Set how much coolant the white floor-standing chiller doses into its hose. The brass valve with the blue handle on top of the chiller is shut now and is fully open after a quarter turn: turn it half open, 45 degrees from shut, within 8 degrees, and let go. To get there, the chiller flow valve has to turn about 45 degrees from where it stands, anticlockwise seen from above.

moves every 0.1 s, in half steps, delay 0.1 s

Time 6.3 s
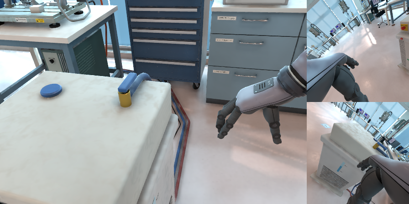C535 R549600351500600500405500530096t515488623i526605624m505606625r484606622l460602603e647520358 L410553187500600500595500470096t515512623i526395624m505394625r484394622l460398603e500549170

hold
R498498500502502502500t500503501i500497501m500496500r500496500l501497501
R496494501505504505500t500507501i499493501m500493500r501493500l501495503
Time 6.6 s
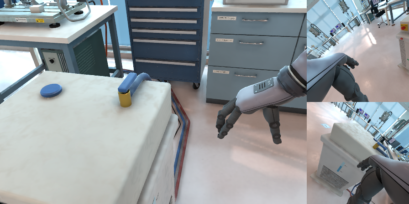C535 R549600351500600500405500530096t515488623i526605624m505606625r484606622l460602603e647520358 L410553187500600500595500470096t515512623i526395624m505394625r484394622l460398603e500549170

R491486502509506508500t500510501i499490501m500490500r501490500l501493503
R487478506514510513500t500511500i499490500m500490500r501490500l501494503
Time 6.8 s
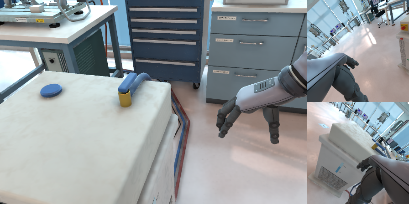C535 R548599351498600502405497532092t515493624i525599626m505601625r484601622l461598605e648522355 L410553187500600500595500470096t515512623i526395624m505394625r484394622l460398603e500549170

R480472510519514516500t500510500i499491500m500489500r501490500l501495502
R473466513521518516500t500510500i499490500m500489500r501490500l501494502
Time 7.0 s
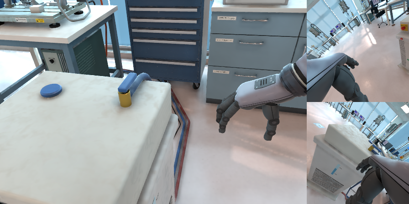C535 R546596353493599508407490535078t515500624i525593626m505594625r485594622l462594607e650526350 L410553187500600500595500470096t515512623i526395624m505394625r484394622l460398603e500549170

R459458521524520515500t500511500i499490500m500489500r501490500l502492502
R447452530524520513500t500506500i499490500m500490500r501490500l502491501
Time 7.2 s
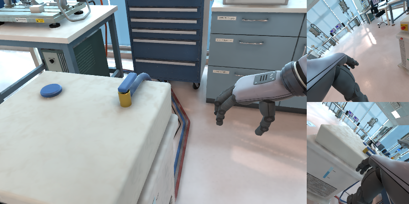C535 R543592354488598517410482540065t515506624i524586626m505587625r486587622l463590608e652534340 L410553187500600500595500470096t515512623i526395624m505394625r484394622l460398603e500549170

R434452536518518510500t500504500i500496500m500495500r500495500l502493501
R425456542513512507500t500504500i500497500m500497500r500496500l501495500
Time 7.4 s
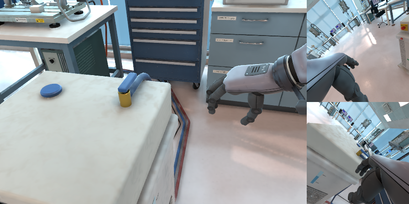C535 R537587358485596526414475545055t515511624i524580626m505581625r486581622l464584609e648546329 L410553187500600500595500470096t515512623i526395624m505394625r484394622l460398603e500549170

R416460547l501496500
R411466548502500498500t500501500
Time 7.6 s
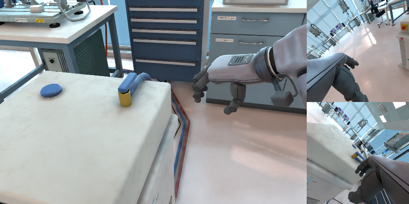C535 R528582363484594530417471547051t515513624i523580626m505580625r486579622l465581609e639555326 L410553187500600500595500470096t515512623i526395624m505394625r484394622l460398603e500549170

R411470550499496496500t500509499i500494499m500496499
R410470552495492493500t500501500i500499500m500499500
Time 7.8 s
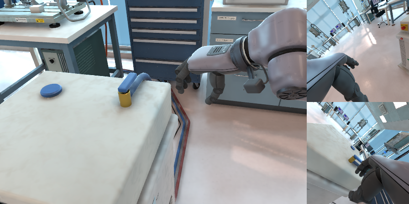C535 R519579368485594530416472547050t515514624i523579626m505579625r486579622l465579609e627561329 L410553187500600500595500470096t515512623i526395624m505394625r484394622l460398603e500549170

R414472557492490490500i500501500
R414474563488488488500
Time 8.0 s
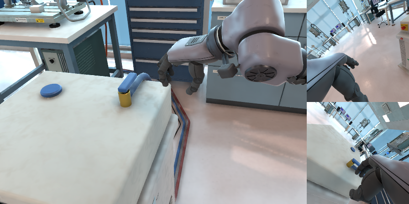C535 R509576374487596527414476544044t515517624i523577625m505577625r486579622l465579609e615564335 L410553187500600500595500470096t515512623i526395624m505394625r484394622l460398603e500549170

R416476565484488487500
R418478567482488486500
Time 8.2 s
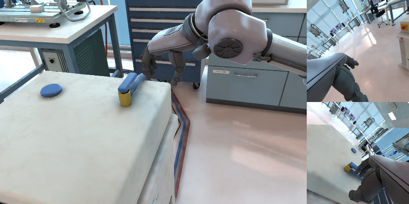C535 R500574380491597521411483542048t515515624i523578626m505578625r486579622l465579609e603563343 L410553187500600500595500470096t515512623i526395624m505394625r484394622l460398603e500549170

R424482565480488488500
R434488558482488490500
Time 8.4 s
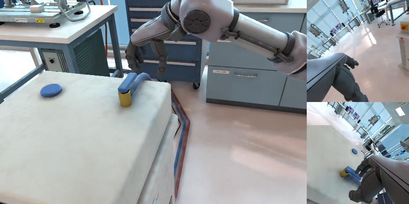C535 R492572387496599514408491538048t515515624i523578626m505578625r486579622l465579609e591560349 L410553187500600500595500470096t515512623i526395624m505394625r484394622l460398603e500549170

R448494547485488493500
R461498535487490495500
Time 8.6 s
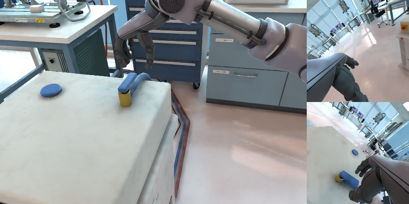C535 R485571393499600506406497534048t515515624i523578626m505578625r486579622l465579609e580556353 L410553187500600500595500470096t515512623i526395624m505394625r484394622l460398603e500549170

R473498525492492498500
R482500517496496501500
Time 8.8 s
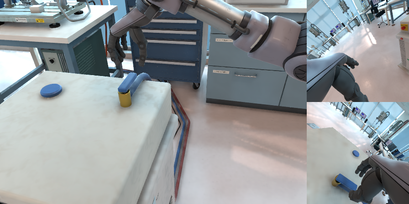C535 R482570396500600502405500531048t515515624i523578626m505578625r486579622l465579609e573553355 L410553187500600500595500470096t515512623i526395624m505394625r484394622l460398603e500549170

R490502508498498500500
hold
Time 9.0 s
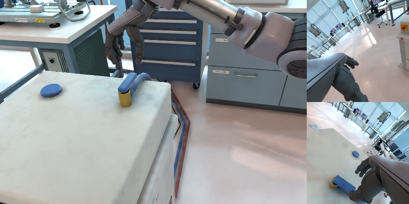C535 R480570398500600500405500530048t515515624i523578626m505578625r486579622l465579609e570552356 L410553187500600500595500470096t515512623i526395624m505394625r484394622l460398603e500549170

R500500500500500500500
hold
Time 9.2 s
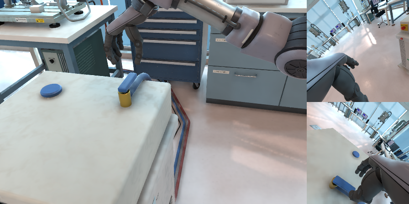C535 R480571398500600500404500529048t515515624i523578626m505578625r486579622l465579609e569551356 L410553187500600500595500470096t515512623i526395624m505394625r484394622l460398603e500549170

Ri500499500l500499500
R500508500t500502500m500499500r500498500l500498500
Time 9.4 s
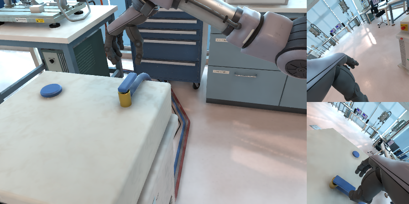C535 R480571398500600500404500529048t515515624i523578626m505578625r486579622l465579609e570551356 L410553187500600500595500470096t515512623i526395624m505394625r484394622l460398603e500549170

R500522500t500509499i500495499m500498499r500496500l501496500
R502538498t500502500i500498500m500498500r500498500l500498500
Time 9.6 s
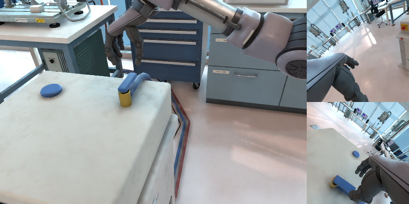C535 R480572398500600500404500530046t515516624i523578626m505577625r486578622l466577609e570552356 L410553187500600500595500470096t515512623i526395624m505394625r484394622l460398603e500549170

R502550498t500502500i500499500m500499500r500497500l501498500
R502550498t501512498i499493499m500496500r500496500l501497500
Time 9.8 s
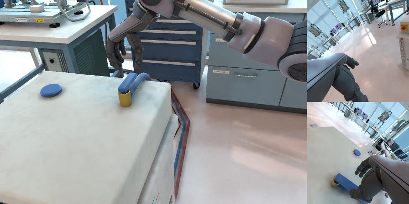C535 R480576398500600500404500530041t515520624i523575625m505576625r487576622l466576609e570553355 L410553187500600500595500470096t515512623i526395624m505394625r484394622l460398603e500549170

R500540498t500501500i500498500m500499500r500498500l500498500
R500528500t500501500i500497500m500496500r500496500l501496500
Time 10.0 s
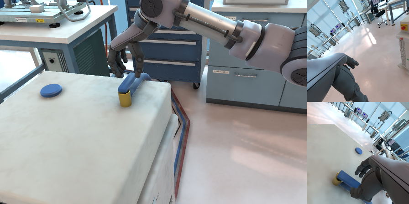C535 R480582397500600500404500530032t516526623i523572625m505574625r487573622l466574609e571554353 L410553187500600500595500470096t515512623i526395624m505394625r484394622l460398603e500549170

R500518500t499500501i500497500m500496500r500495500l501495500
R500510500i500496500m500495500r500495500l501495500
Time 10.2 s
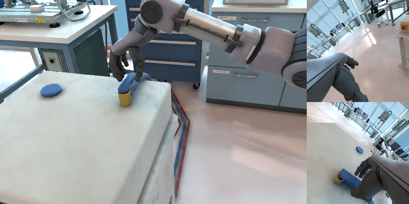C535 R480584397500600500404500530034t515523624i523572625m505573625r487571622l467572609e571555352 L410553187500600500595500470096t515512623i526395624m505394625r484394622l460398603e500549170

R500504500i500496500m500496500r500495500l501495500
Rt500504500i500497500m500496500r500495500l501495500
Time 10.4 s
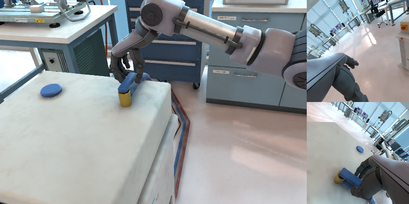C535 R480585397500600500404500530028t515526624i522569625m505570625r487568622l467569609e572555352 L410553187500600500595500470096t515512623i526395624m505394625r484394622l460398603e500549170

Rt500504500i500496500m500496500r500495500l501495500
Rt500504500i500496500m500496500r500499500l501495500
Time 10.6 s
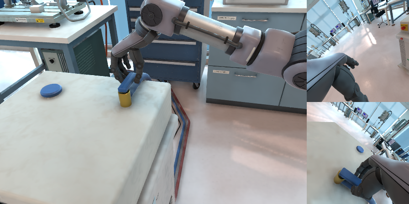C535 R480585397500600500404500530024t515528624i522567625m505567625r488565622l468565609e572555352 L410553187500600500595500470096t515512623i526395624m505394625r484394622l460398603e500549170

Rt500504500i500496500m500495500l501495500
Rt500503499i500499500m500499500r500498499l500498500
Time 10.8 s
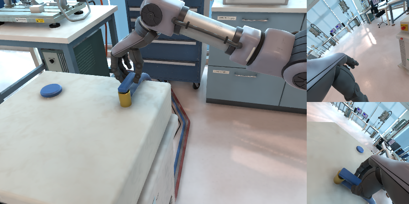C535 R480585397500600500404500529022t515529625i522565625m505565625r488565622l469562609e572555352 L410553187500600500595500470096t515512623i526395624m505394625r484394622l460398603e500549170

Rt502521493i499490497m500495498r500496499
Rt505537483i499481493m500491496r500494498
Rt506543477i498477490m500488494r501493498
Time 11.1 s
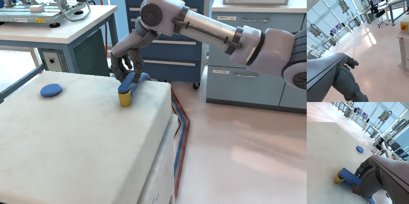C535 R480585397500600500404500529018t515531624i522564625m505565625r488565622l469561609e572555352 L410553187500600500595500470096t515512623i526395624m505394625r484394622l460398603e500549170

Ri498477490
R498500502500496500500t506542477i498476490m500486494r501492498l500499500
R496500501500492500500
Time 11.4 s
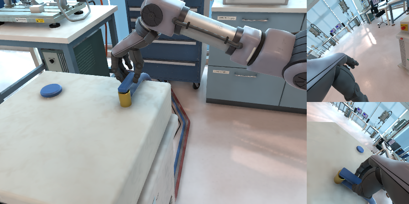C535 R480585397500600500404500529017t514532624i522564625m505565625r488565622l469561609e572555352 L410553187500600500595500470096t515512623i526395624m505394625r484394622l460398603e500549170

R491498502500484500500m500487495
R489498502500476500500
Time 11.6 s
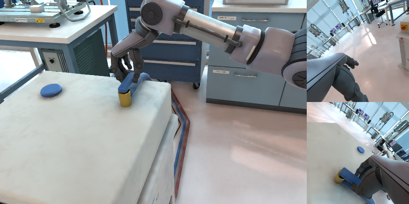C535 R480585397500600500403500525017t514532624i522564625m505564625r488564622l469560609e571555352 L410553187500600500595500470096t515512623i526395624m505394625r484394622l460398603e500549170

R487500504500470500500
R485500501500466502500
